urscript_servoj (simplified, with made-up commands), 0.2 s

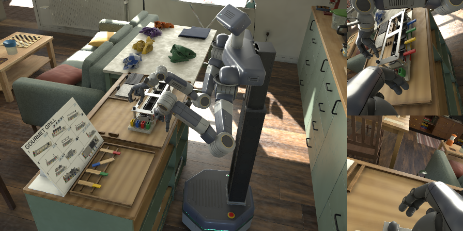R joints -56 44 37 90 -39 -81 38, 566 15 160, 19 27 -95, 91 -42 6, 37, tips 15 21 124, 24 73 125, 6 73 125, -10 42 65, -21 40 59. L joints 82 70 -61 103 108 -101 -51, 362 310 231, -1 0 -100, -26 97 0, 66, tips 15 -6 125, 24 -88 126, 6 -87 125, -10 -40 66, -21 -39 59. Torso joints 608. Base. Camera 260 1539 1154, 4 -82 -58, -100 -7 3
right: servoj([-0.9812, 0.7713, 0.6419, 1.5749, -0.6864, -1.4111, 0.6685])
right: rq_move(156)
right: set_thumb([0.015, 0.021, 0.124])
right: set_index([0.024, 0.073, 0.125])
right: set_middle([0.006, 0.073, 0.125])
right: set_ring([-0.010, 0.042, 0.065])
right: set_little([-0.021, 0.040, 0.059])
left: servoj([1.4302, 1.2226, -1.0565, 1.7957, 1.8808, -1.7690, -0.8876])
left: rq_move(79)
left: set_thumb([0.015, -0.006, 0.125])
left: set_index([0.024, -0.088, 0.126])
left: set_middle([0.006, -0.087, 0.125])
left: set_ring([-0.010, -0.040, 0.066])
left: set_little([-0.021, -0.039, 0.059])
set_torso([0.608])
set_base([0.000, 0.000, 0.0000])

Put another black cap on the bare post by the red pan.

right: servoj([-0.9265, 0.7471, 0.6492, 1.6817, -0.5619, -1.4724, 0.4383])
right: set_middle([0.006, 0.072, 0.125])
right: set_ring([-0.010, 0.041, 0.065])
right: set_little([-0.021, 0.039, 0.060])
left: servoj([1.4293, 1.2232, -1.0565, 1.7964, 1.8807, -1.7684, -0.8861])
left: set_thumb([0.015, -0.005, 0.125])
